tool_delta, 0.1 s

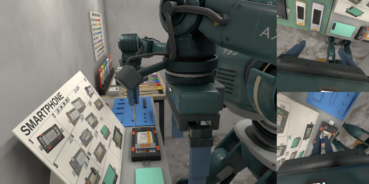R -31 275 639, 0 100 0, 78 0 62, 13. L 65 197 247, 0 100 0, -1 0 100, 110. Base. Camera 1248, -2 35 94, 100 5 0

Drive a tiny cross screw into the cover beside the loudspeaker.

R501499500500500445487
